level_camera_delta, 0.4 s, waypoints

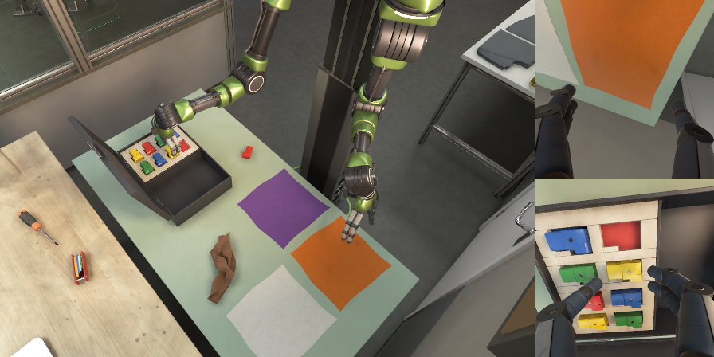R -359 1118 891, 0 100 1, 68 0 -73, 62, tips 0 -40 145, 12 39 146, -12 39 146. L 351 1104 530, -1 88 -48, 74 33 59, 126, tips 0 75 145, 12 -74 147, -12 -74 147. Base. Camera 2084, 2 83 55, 100 -3 0

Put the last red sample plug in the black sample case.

R508496502499498500495t500504500i500496500m500496500 L499500501 B500499500
